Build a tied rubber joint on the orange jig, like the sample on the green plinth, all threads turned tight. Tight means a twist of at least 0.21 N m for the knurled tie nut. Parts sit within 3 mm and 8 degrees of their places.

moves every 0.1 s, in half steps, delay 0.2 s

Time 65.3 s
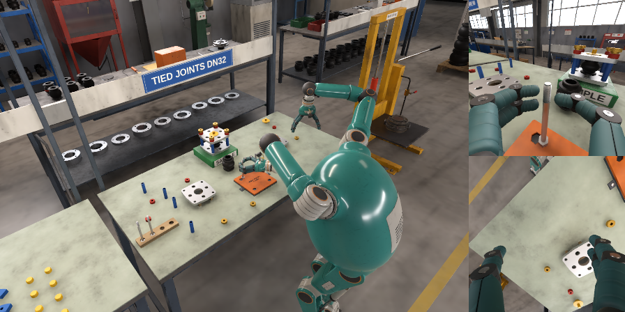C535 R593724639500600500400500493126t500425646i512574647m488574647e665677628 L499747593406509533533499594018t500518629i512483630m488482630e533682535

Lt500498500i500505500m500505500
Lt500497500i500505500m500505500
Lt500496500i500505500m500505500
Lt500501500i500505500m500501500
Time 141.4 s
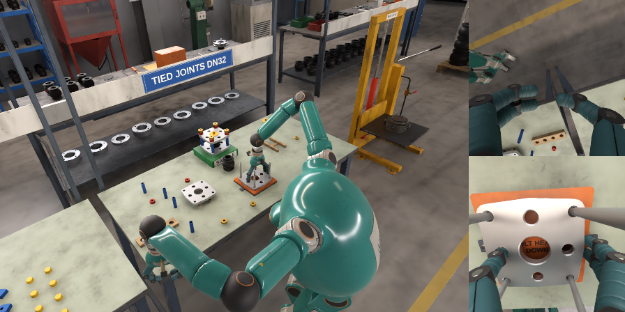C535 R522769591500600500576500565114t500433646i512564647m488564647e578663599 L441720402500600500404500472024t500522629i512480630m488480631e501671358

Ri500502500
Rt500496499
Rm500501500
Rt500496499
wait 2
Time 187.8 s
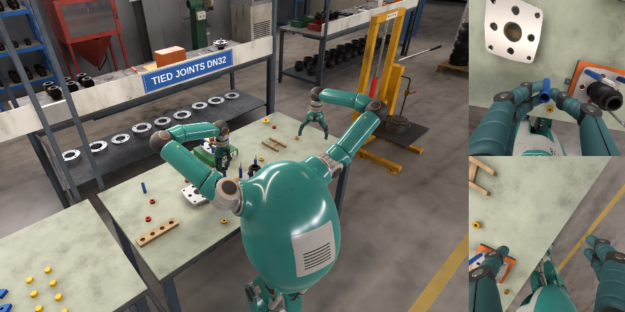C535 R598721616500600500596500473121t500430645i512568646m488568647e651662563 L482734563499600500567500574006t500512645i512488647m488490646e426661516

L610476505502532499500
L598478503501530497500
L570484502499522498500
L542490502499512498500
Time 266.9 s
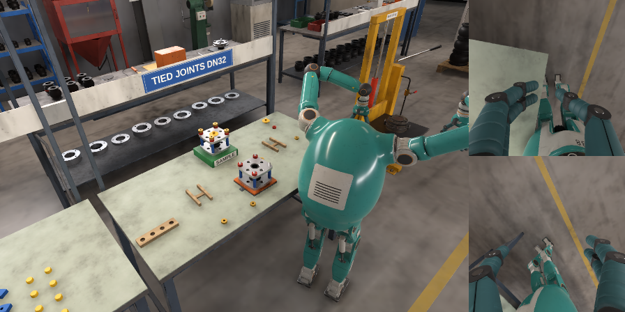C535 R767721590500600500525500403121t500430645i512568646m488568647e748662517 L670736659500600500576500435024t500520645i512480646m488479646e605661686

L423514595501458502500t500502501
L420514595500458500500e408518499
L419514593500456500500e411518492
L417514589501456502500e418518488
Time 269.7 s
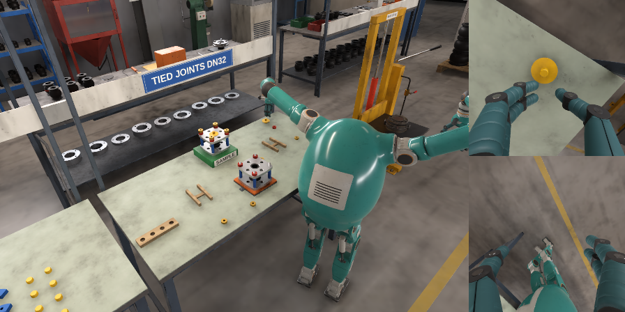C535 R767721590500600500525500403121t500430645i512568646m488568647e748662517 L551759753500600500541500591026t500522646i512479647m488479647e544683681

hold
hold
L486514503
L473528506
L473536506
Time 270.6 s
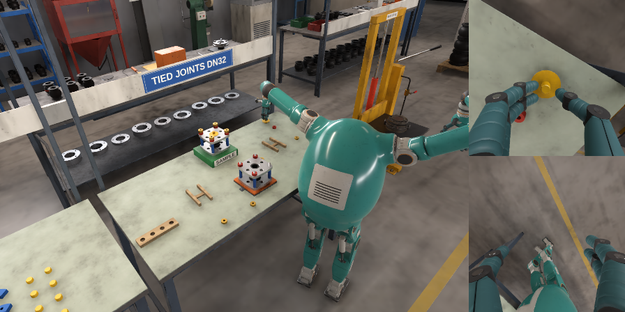C535 R767721590500600500525500403121t500430645i512568646m488568647e748662517 L546766755500600500541500591026t500522646i512479647m488479647e546686683

L500504500
hold
Lt500496500i500505500m500505500
L500500500t500495500
Lt500495500i500506500m500506500
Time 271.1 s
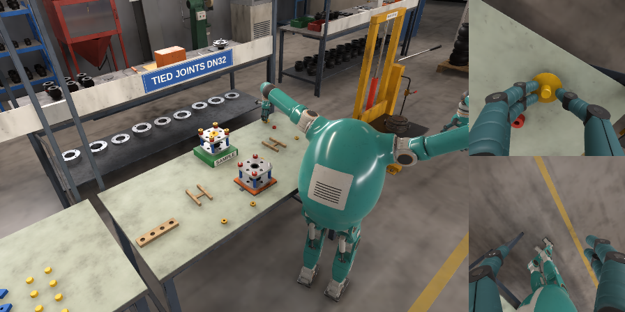C535 R767721590500600500525500403121t500430645i512568646m488568647e748662517 L546768755500600500542500591026t500522646i512479647m488479647e546687684

Lt500495500i500506500m500506500
Lt500495500i500506500m500506500
Lt500495500i500506500m500506500
Lt500497499i500503499m500503499
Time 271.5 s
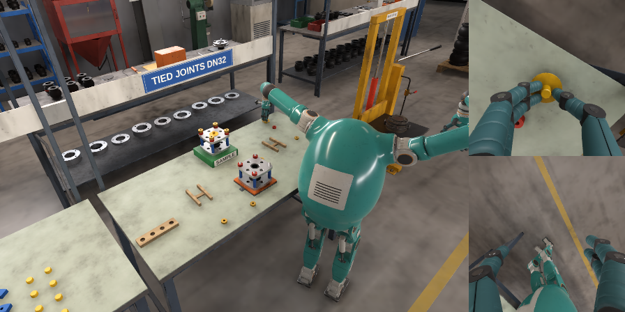C535 R767721590500600500525500403121t500430645i512568646m488568647e748662517 L546768755500600500542500591013t500516646i512486647m488486647e546687684

Lt500487494i500511495m500510495
Lt500482491i500515493m500513494
Lt500485492i500513494m500510495
Lt500485493i500514494m500509497
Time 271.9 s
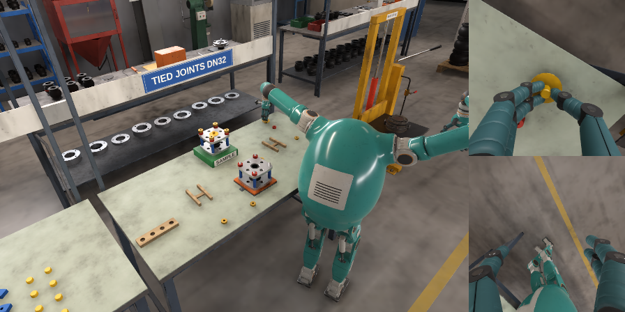C535 R767721590500600500525500403121t500430645i512568646m488568647e748662517 L546768755500600500542500591005t500512645i512489646m488491645e546687684

hold
Lt500485493i500515494
L502496499
L503472494500502500500
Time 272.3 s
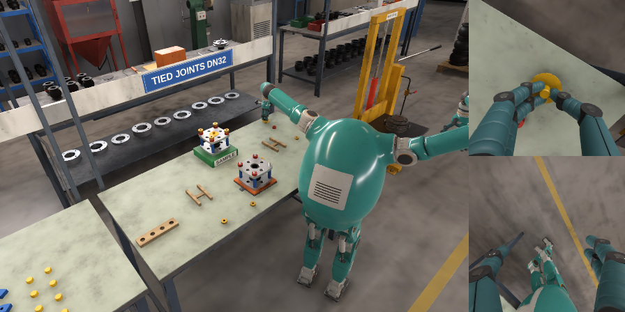C535 R767721590500600500525500403121t500430645i512568646m488568647e748662517 L546768755500600500542500591004t500511644i512489646m488492645e546687684

L511446483500508500500
L528434455500522500500t500486494i500514494m500507497
L546434426500536500500
L555438410500544500500m500508497
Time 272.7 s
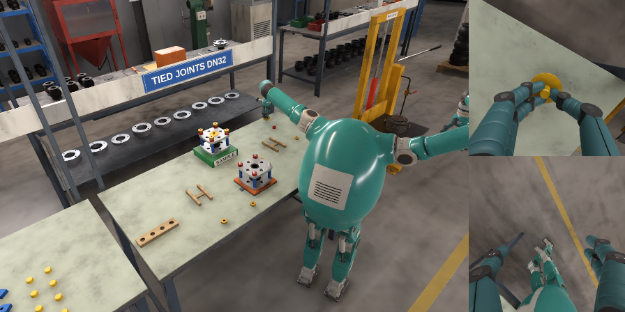C535 R767721590500600500525500403121t500430645i512568646m488568647e748662517 L548761752500600500546500589003t500511644i512489646m488492645e543684681

L560442405500546500500t500484492i500515493m500509496
L560444403497548499500t500483491i500516492m500510495
L560446403497548499500t500482491i500517492m500511495e462512452
L560446403497546499500m500510496e470516462
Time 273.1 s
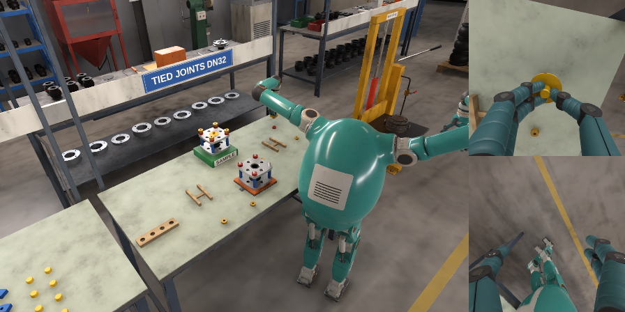C535 R767721589500600500525500403121t500430645i512568646m488568647e748662517 L560748733500600501572499570003t500511645i512489646m488492645e530681666

L559446404497546499500
L555448410497544499500
L550456417497540499500
L540466437497532499500
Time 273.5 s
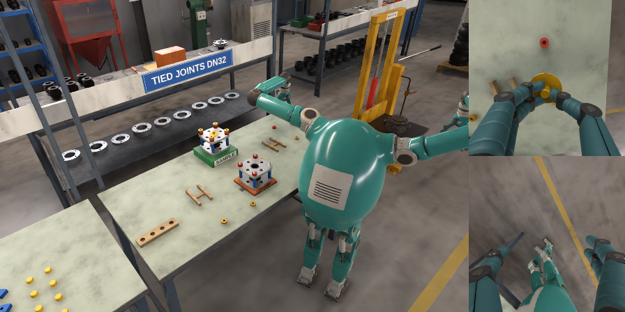C535 R767721589500600500525500403121t500430645i512568646m488568647e748662517 L572736712500600501591500541003t500511644i512489646m488493645e523683657

L527476458496520500500
L513488479496510500500t500486494i500515494m500508497
Lt500489495i500512495m500505498
hold
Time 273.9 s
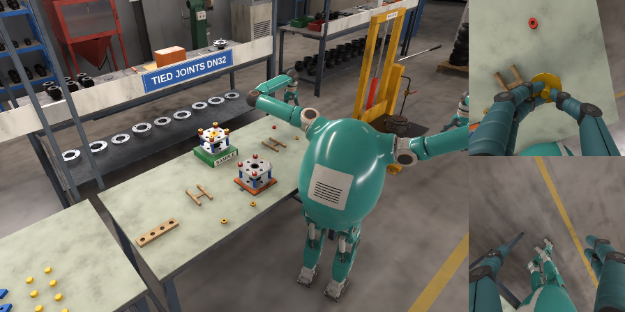C535 R767721589500600500525500403121t500430645i512568646m488568647e748662517 L580729700500600500597500522003t500511644i512489646m488493645e521684655

hold
Lt500489495m500505498 B499499503
B496498511
B493495522
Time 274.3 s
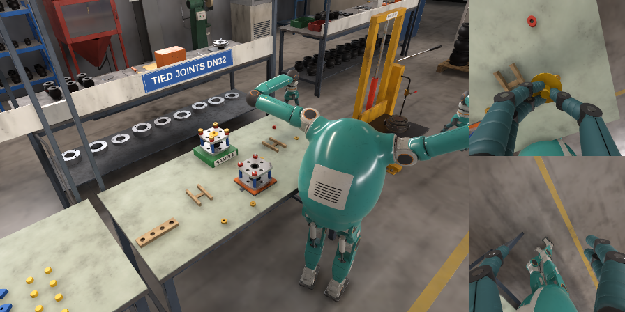C535 R767721590500600500525500403121t500430645i512568646m488568647e748662517 L580729700500600500598500522004t500511645i512489646m488492646e521684655

B489492533
B485490544
B482488553
B480485562
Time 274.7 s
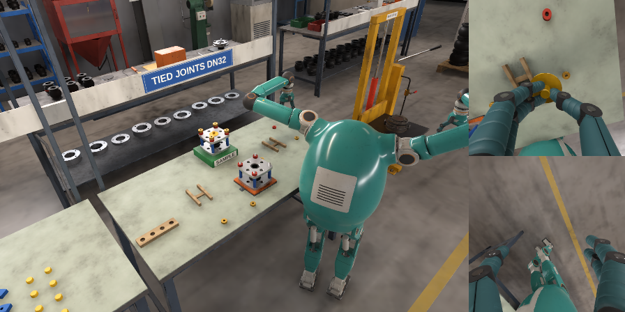C535 R765721596500600500533500406121t500430645i512568646m488568647e751662521 L570729692500600499596500529004t500511645i512489646m488492646e517684645

B478483568
B476482573
B475481577
B475481579
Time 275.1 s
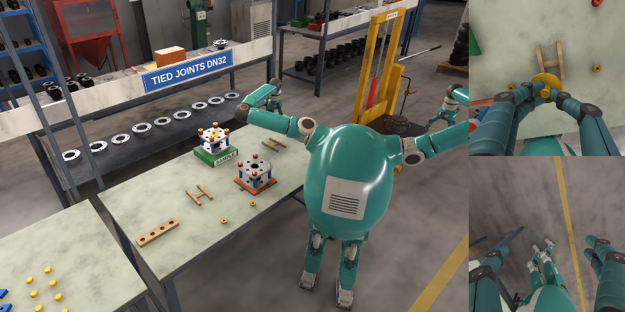C535 R759721610500600500550500413121t500430645i512568646m488568647e758662533 L549729667500600499588500547004t500511645i512489646m488492646e506684613

B475481578
B476481576
B477482573
B478484567
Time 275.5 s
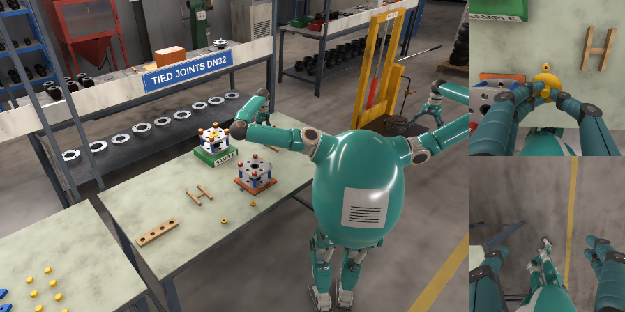C535 R748721625500600500569500428121t500430645i512568646m488568647e765662550 L530729631500600500575500566004t500511645i512489646m488492646e501684569

B480486560
B483488551
B487490542
B490493532
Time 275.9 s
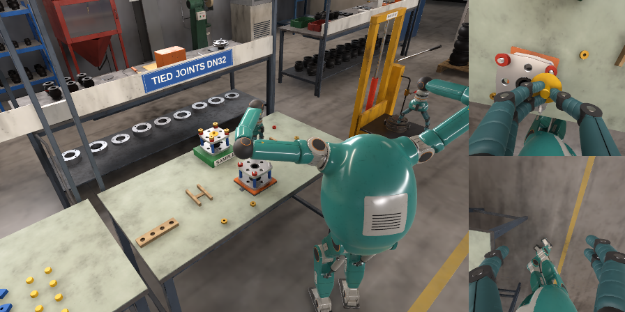C535 R736721635500600500582500442121t500430645i512568646m488568647e768662567 L522729599500600500561500579004t500511645i512489646m488492646e505684531

B493495520
B497498508
Lm500504499
hold
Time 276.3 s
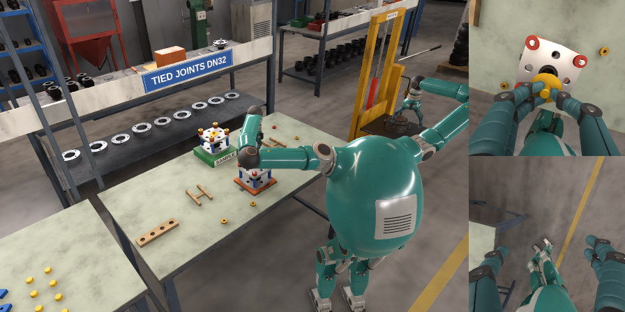C535 R731721639500600500586500449121t500430645i512568646m488568647e768662575 L520729585500600500554500584004t500511645i512489646m488492646e510684513

hold
hold
Lt500490496
hold
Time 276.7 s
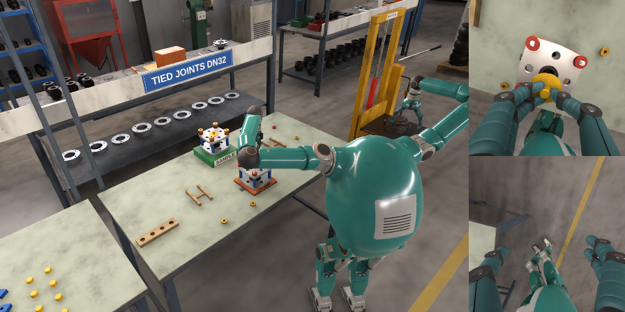C535 R731721640500600500586500449121t500430645i512568646m488568647e768662575 L520729586500600499554500584004t500511645i512489647m488492646e510684513

hold
L502518503
L505534504
L505536504
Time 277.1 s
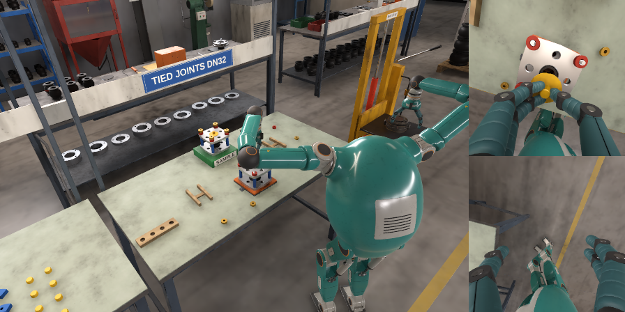C535 R731721640500600500586500449121t500430645i512568646m488568647e768662575 L520729586500600500554500584004t500512645i512489646m488492646e510684513

L504526503500502500500t500491496i500511495m500503499
L501516502
L501508502
hold
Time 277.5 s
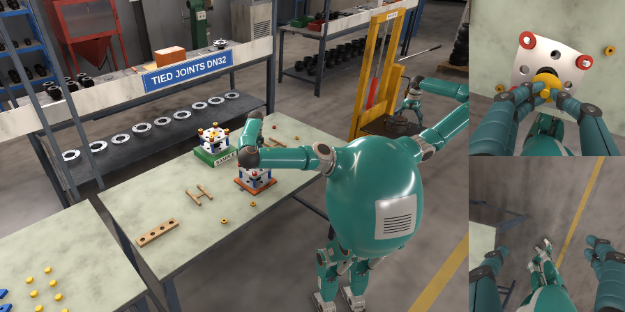C535 R731721640500600500586500449121t500430645i512568646m488568647e768662575 L521736586500600499555501584004t500512645i512489646m488492646e510683513

L500502500
hold
hold
hold
L497512502
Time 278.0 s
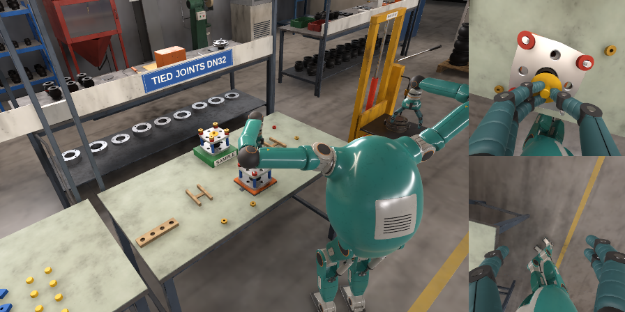C535 R731721640500600500586500449121t500430645i512568646m488568647e768662575 L521737587500600499555501584004t500512645i512489646m488492646e510683513

L494522506
L494524506
L496522505
L498520501
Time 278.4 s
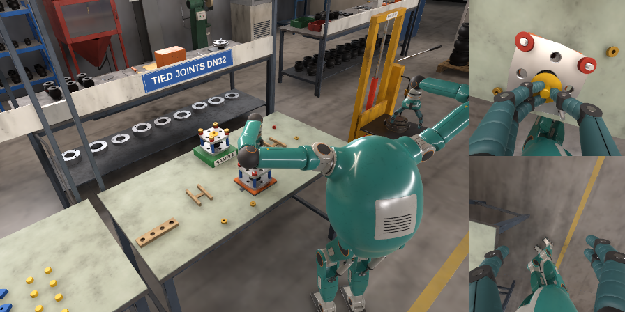C535 R731721640500600500586500449121t500430645i512568646m488568647e768662575 L520740587500600499555500584004t500512645i512489646m488492646e510683514

L500516500
L502510499
Lt500489495i500513494m500504498
Lt500486494i500515494m500506498
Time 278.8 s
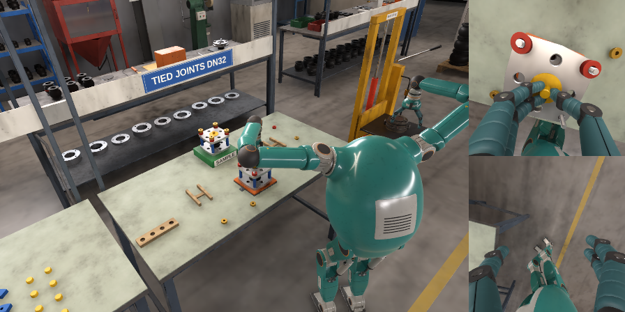C535 R731721640500600500586500449121t500430645i512568646m488568647e768662575 L520743588500600500555500584004t500511645i512489646m488492646e510683514

Lt500484493i500517493m500508497
L501506497t500485493i500516493m500507497
L501512497t500487494i500514494m500505498
L501518497t500489495i500513495m500504498
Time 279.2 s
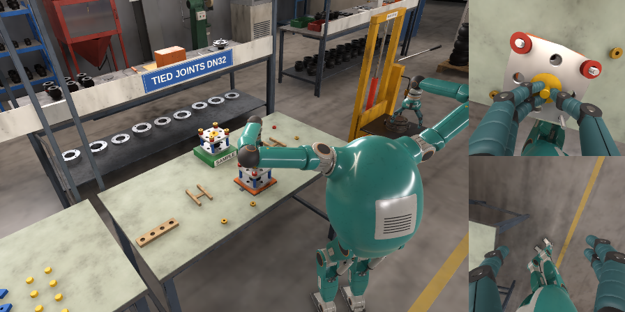C535 R731721640500600500586500449121t500430645i512568646m488568647e768662575 L520743588500600500555500584003t500511645i512489646m488492646e510683514

L501522497t500490496i500512495m500503499
L501524497t500491497i500511496m500502500
L501526497t500492497
L501528497i500508498m500505498
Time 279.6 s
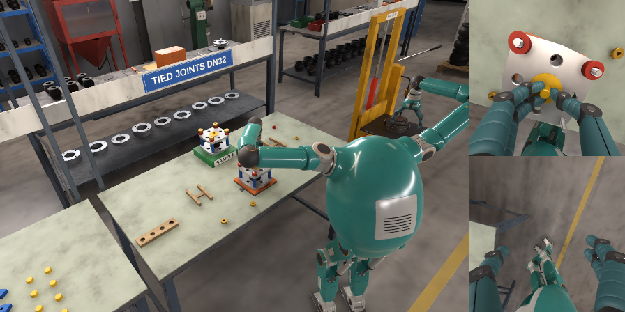C535 R731721639500600500586500449121t500430645i512568646m488568647e768662575 L520745588500600500555500584003t500511644i512489646m488492646e510683514

L501530497
Lm500504498
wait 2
L499532498t500494498i500508499
L499534498
hold
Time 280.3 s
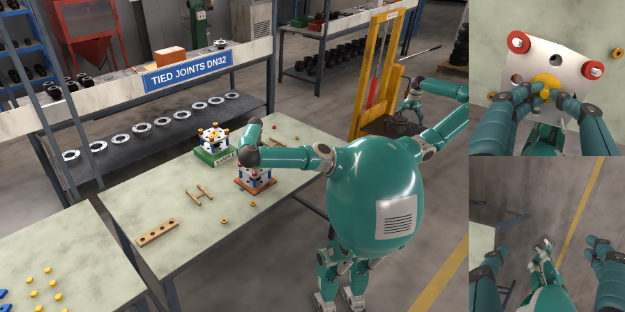C535 R731722639500600500586500449121t500430645i512568646m488568647e768662575 L520745588499600501555500584004t500510644i512488645m488491645e510683514

R495500503 L497502502500500500500
hold
Lm500504499
Lt500492497
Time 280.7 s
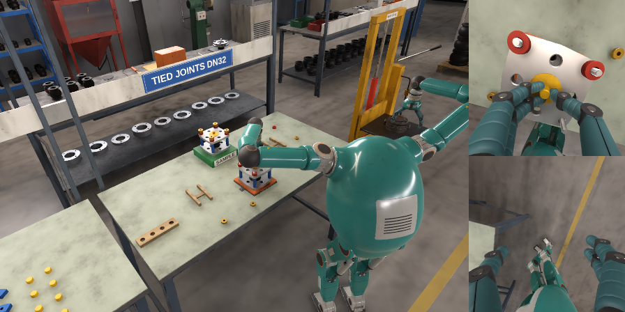C535 R731722639500600500586500449121t500430645i512568646m488568647e768662575 L520745588499600500555500584004t500511644i512488646m488492645e510683514

hold
Lt500494498i500506498m500502499
L499500503t500496499i500504499m500501500
L498496501t500497499m500500501
L498494501t500498499i500503499
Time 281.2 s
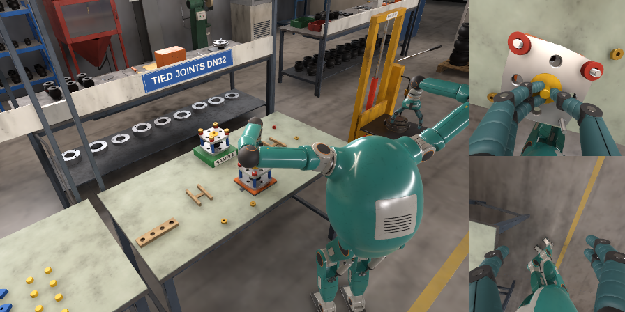C535 R731721639500600500586500449121t500430645i512568646m488568647e768662575 L519745588499600501555500584004t500512645i512489646m488492645e510683514

L498494501t500498499m500499500
hold
Lt500498499i500503499
Lt500499500
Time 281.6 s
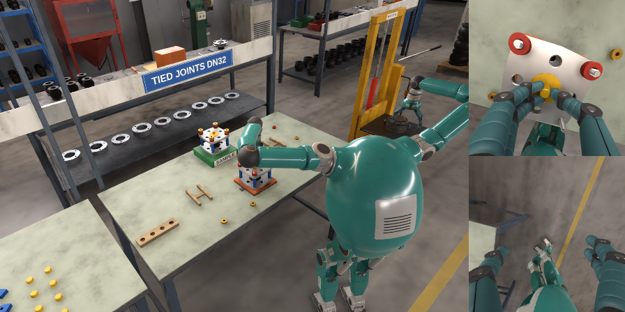C535 R730721640500600500586500449121t500430645i512568646m488568647e768662575 L519744588499600500555500584006t500513645i512488647m488491647e510683514

L501498502i500502499
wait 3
Lt500499500i500501500m500501500
Lt500501500i500499500m500499500
Lt500502500i500498500m500498500
Lt500504500i500497500m500496500
Lt500505500i500496500m500495500
Lt500508500i500492500m500491500
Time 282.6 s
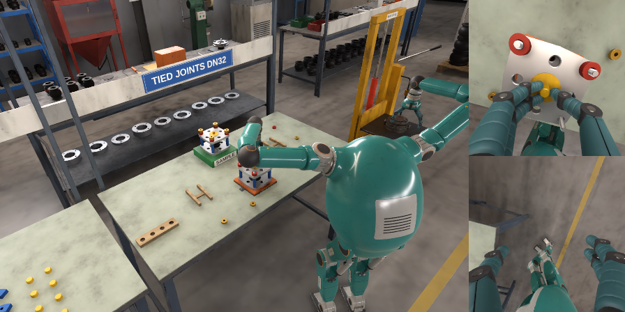C535 R731721640500600500586500449121t500430645i512568646m488568647e768662575 L519744588499600501555500584009t500514646i512486647m488488647e510682514

Li500494500
Lm500495500
Li500499499
hold
